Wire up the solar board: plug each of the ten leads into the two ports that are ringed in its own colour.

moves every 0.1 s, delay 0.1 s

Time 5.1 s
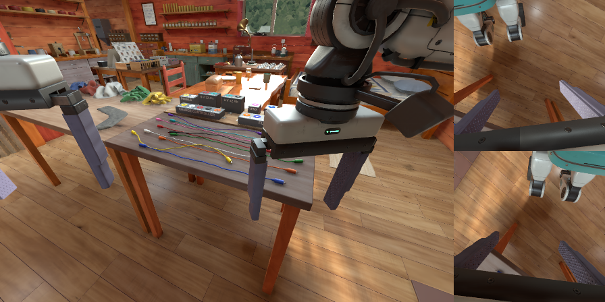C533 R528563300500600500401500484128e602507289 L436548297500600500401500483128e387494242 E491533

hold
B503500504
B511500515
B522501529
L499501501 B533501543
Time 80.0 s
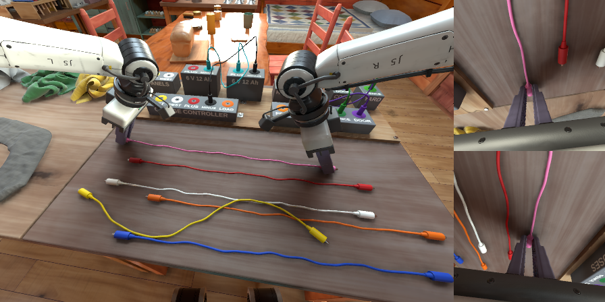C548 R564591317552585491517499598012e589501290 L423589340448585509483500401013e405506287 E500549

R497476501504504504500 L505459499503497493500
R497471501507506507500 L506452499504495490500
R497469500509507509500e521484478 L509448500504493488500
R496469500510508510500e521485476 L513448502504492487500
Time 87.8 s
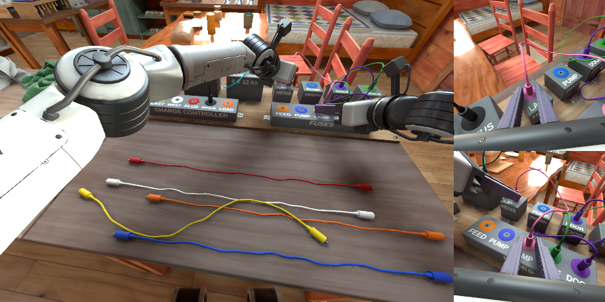C548 R570578364482553583598500522024e633528254 L548574398550555566580500440025e464529298 E500549

R500498499 L499497498
R501495498 L497492498
R501490496 L495484495
R501486494 L494478491
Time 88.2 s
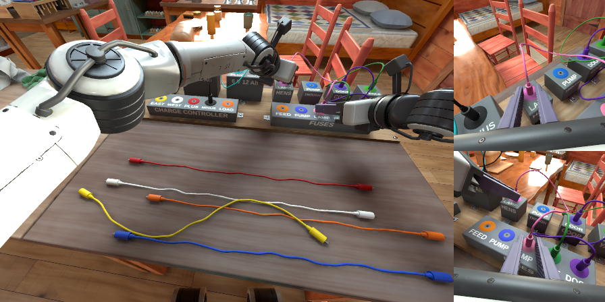C548 R571577363482553583598500522024e633527253 L547572397550555567580500440025e461525298 E500549

R501481492e502494491 L490470489500500501500e483469499
R502478491499499499500 L488466486499501502500e481466496
R503476490496497496500 L485464482498503505500
R503476490493495493500 L481467479496505508500
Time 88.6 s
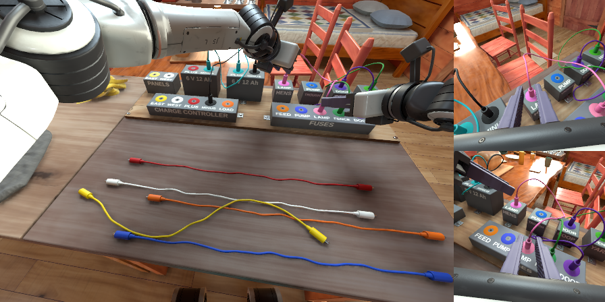C548 R571568360481554582597499523024e635525249 L543558392549557566579501439025e452511297 E500549

R502475490491493491500 L475474477495507511500
R501476489490491489500 L471483475494508514500
R501476487489491488500 L468492473494508515500
R501477485488491488500 L466499472494508515500
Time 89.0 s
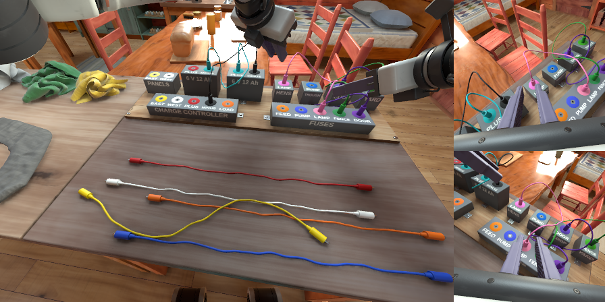C548 R572558356482566573594490533024e634520249 L533548383545568558573509432025e445504295 E500549

R499480482489491489500 L464504473493508515500
R498484479489491489500 L464506473493509515500
R498491476489491488500e492482506 L465508473493509515500
R497498475489491488500e492483505 L464509473493508515500
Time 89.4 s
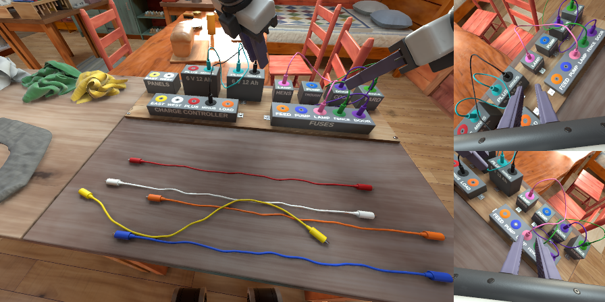C548 R572548346486581557584480550024e629510253 L516549369534583545559518421025e433497292 E500549

R497505474489491488500e492486506 L465509473493508515500
R496508474489491489500 L465508473494508515500
R495510475488491489500 L464508473494508515500
R495511475488491488500 L464508474493508515500
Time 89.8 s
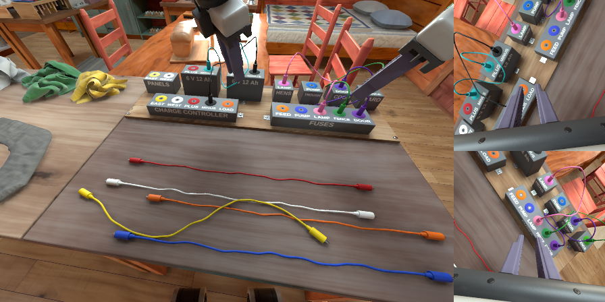C548 R571550336494590543573475563024e627506255 L503552358521591535547522414025e428495290 E500549

R495511475489491488500 L464509474493508515500
R495510475489491489500 L465508474494508514500
R495510475489491489500 L466507473494507514500e491492492
R495510475489491488500 L465507473493507515500e493492492
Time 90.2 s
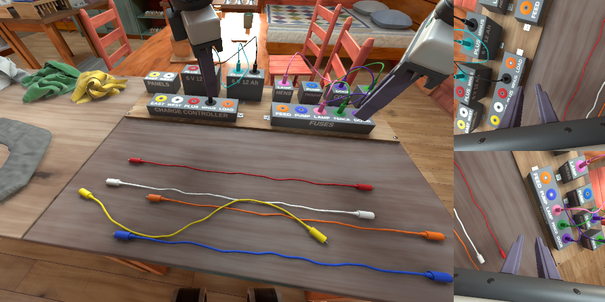C548 R569555324507596526557475578024e621501261 L485555345502597523529522407025e421491286 E500549

R496511475489491488500e486486511 L465507474493508515500e493494494
R496512476489491489500 L465508474494508515500
R498514477489492489500 L465509474494508515500
R500517479489492489500 L465510475494508515500
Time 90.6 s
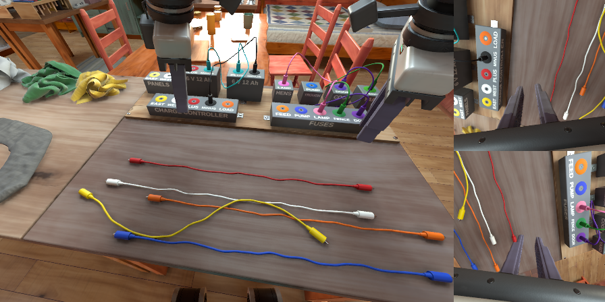C548 R567560314520597514543479588024e617497264 L472559334485598516515518403025e418490283 E500549

R502520483489491488500 L465513476494507515500
R505523488489491488500 L466516478494507514500
R507525493489491489500 L469523484493507514500
R508524496489491489500e483503520 L475529490493508514500e507506507
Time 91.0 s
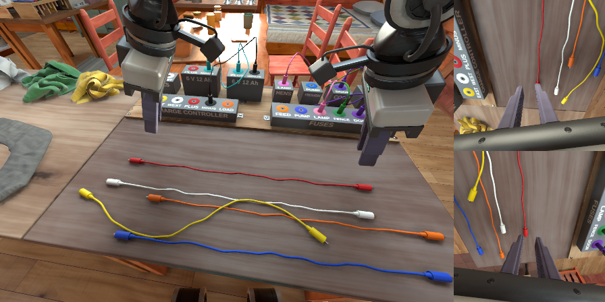C548 R568568306537593502527487595024e610496272 L456564323465593510500511401025e414489282 E500549

R508521499490492490500e483503518 L482529495495507513500
R506516499492494492500 L488525499496505510500
R504511500496497496500 L493518500497503506500
R503506500499498499500 L496510501499501503500
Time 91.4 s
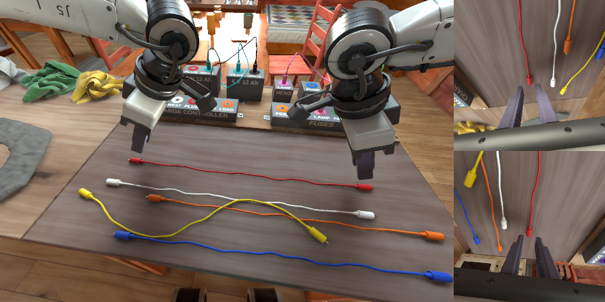C548 R572577305551586494515499599024e603497280 L448576320449586507488501401025e418493285 E500549

R501502499500499500500 L498504500
hold
hold
hold
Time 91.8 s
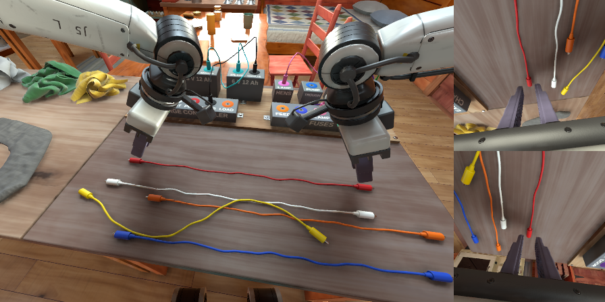C548 R572579305552585494513499599024e602498281 L447579320447585507487500401025e419494287 E500549

R503505500 L497505501500501500500
R507512500500499500500 L493512501
R512519499499498500500 L489519501500502499500
R515523498499498500500 L486523502500503499500
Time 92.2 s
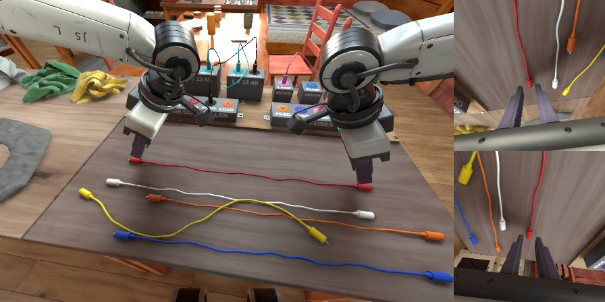C548 R574581305552585494512499599024e603499281 L445581321447585507487500401025e418495287 E500549

R513522498 L487522502
R511518498500499500500 L489518502
R508512499 L493512502
R505508499 L495507500
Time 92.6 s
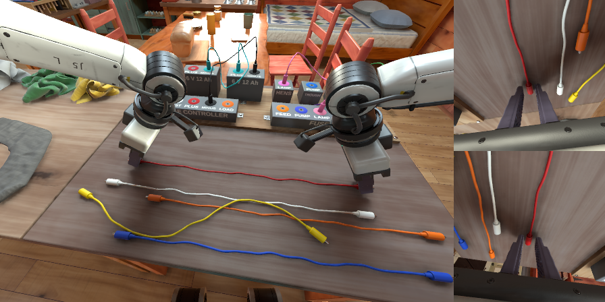C548 R580591304553585494510500599024e608504280 L440591322448585508484500401025e413499288 E500549

L497504500
hold
hold
R501502500500500500475 L499501500500500500475
hold
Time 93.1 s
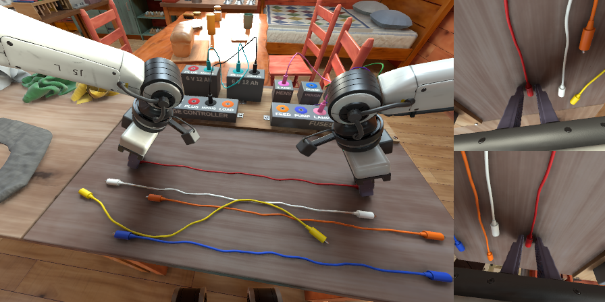C548 R581592304552585495510500600024e608506280 L438592322448585508484500401025e413500288 E500549

hold
hold
hold
hold
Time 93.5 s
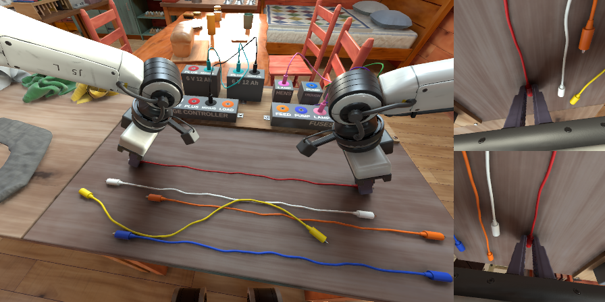C548 R581592304552585495510500600013e609506280 L438592322448585508484500401013e412500288 E500549

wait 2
R500497501 L501498501
R500491501e497493498 L501493501
R498480501501501500500 L502485500501500499500
R496470500502502502500 L502477499501499497500
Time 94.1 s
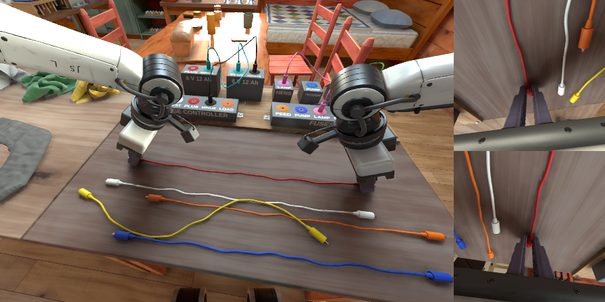C548 R581590304552585495510500599012e608504279 L438590322448585509484500401013e412500288 E500549

R495460501504504505500 L503469499502496494500
R494452501507506508500 L505464499503494491500e483484481
R492448502509508509500 L505461500505493488500e480485477
R489449504509509510500 L505460501505493487500e478489477
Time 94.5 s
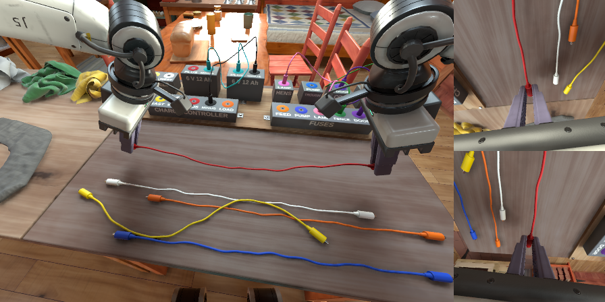C548 R578571305544590499517493598012e613499271 L440576321458590510491506401013e407494281 E500549

R483452508509509510500 L505460503505493487500e480492479
R477456513510509510500 L505461505505492487500e483493481
R468466519510508511500 L506462509505492486500
R461477525510508511500 L508464514505493486500
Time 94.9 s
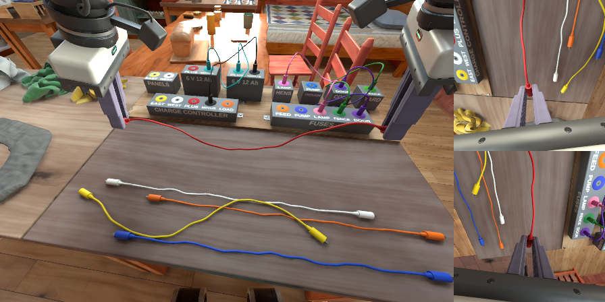C548 R569550309529595508533483593012e614492264 L442558323476596514504515401013e398490272 E500549

R458487528510509511500e480487510 L510470522505493487500
R456493530510509511500 L510477529505492487500
R455497530511508511500 L511485534506492486500
R455499530511508512500 L511491538506493486500
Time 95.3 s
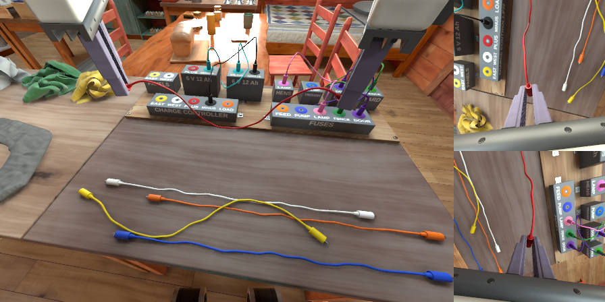C548 R550544321515597519548477585012e605487268 L447546334494598519520520404013e396490270 E500549

R456499530511508512500 L511495539506493487500e503506508
R456500531511508512500 L511496539506492487500e503506508
R455500531511508511500 L511497539506492486500e502509509
R455499530511509511500 L511498539506493486500
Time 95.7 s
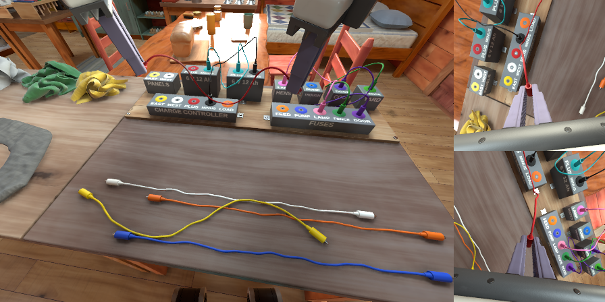C548 R527544336500594534564474572012e593485276 L452543353514595529537522410013e398494275 E500549

R455499530511509512500e476497511 L511498539506493486500
R455499530511508512500e475497510 L511497539506492486500
R456500531511508511500e473499511 L510498540506492487500
R456500531511508511500e471501512 L510498540507493487500
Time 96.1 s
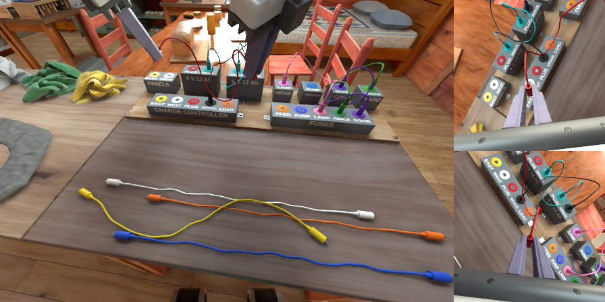C548 R510543347491588547576476560012e584484280 L456542368527589538550521416013e400498279 E500549

R456500531511508512500e469502511 L511498539507493486500
R456500530511508512500e467503510 L511498539506492486500
R456502531511508511500e464505510 L511499539506492486500
R457506531511509511500e462507510 L511500539506492486500
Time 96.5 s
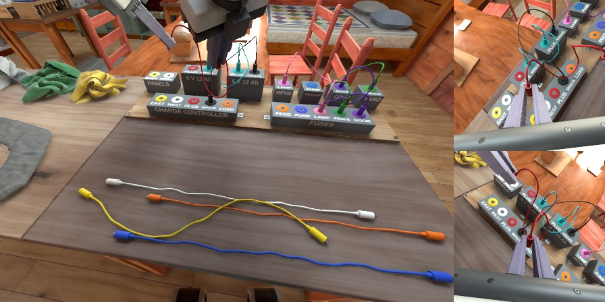C548 R490543360483577561587482546012e570484284 L460541386539578549563516424013e403503285 E500549

R460516530511509511500 L511505538506492486500
R466526528511508511500 L511511536506492486500
R478538523511508511500 L511520529506493486500
R488545516511508511500 L510526522506493487500
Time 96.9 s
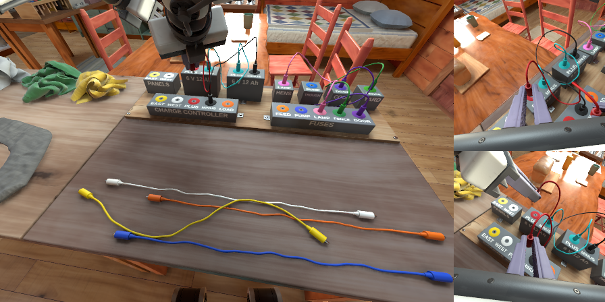C548 R473552372481564574594491532012e553490289 L465545402548564560574508433013e408512291 E500549

R494542510509506509500 L508527514505494490500
R498534506506504506500 L505523508503496493500
R500524504503503503500e499520510 L503516504502498496500
R500514503e502517509 L502510502
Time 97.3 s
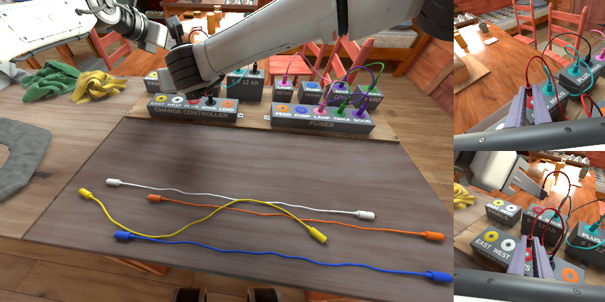C548 R471568376480553583597500523012e546499293 L468556408551553568580501439013e406521292 E500549

R500506501 L501505500
R501502500
hold
R500500500
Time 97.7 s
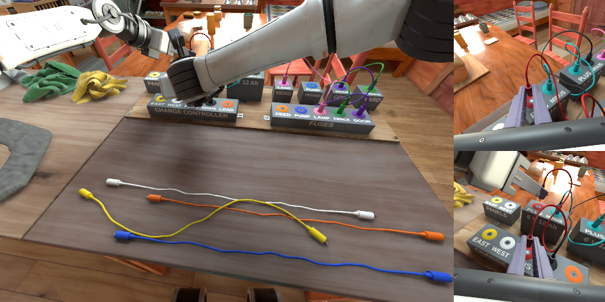C548 R471571377481552583597500522012e547503296 L468558408551552568580501440013e405523293 E500549

R500500500
R500502500 L500503500499500500500
R500505500 L500506500
R500509500 L500510500499500500500
R500511499499500501500 L499512500499500500500
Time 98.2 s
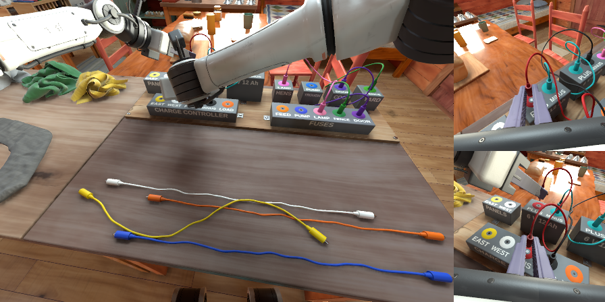C548 R471572376481552583597500522012e547504296 L468559408551553568580500440013e406523293 E500549

R500511499 L499511500
R501509500 L500510500
R501508500 L500511500499500501500
R501510499498500499500 L499515499497500502500
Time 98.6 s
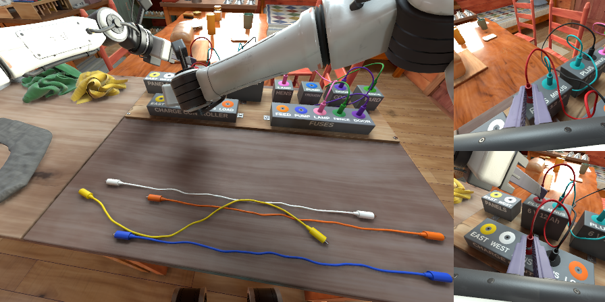C548 R471576376480553583597501523012e547506297 L468563408551553568580500440013e405525293 E500549

R500513499497500499500 L499522499
R500517498496500499500 L498526498496500503500
R500520497495500499500 L498531498495500504500
R500523497493500498500 L497534498493500505500
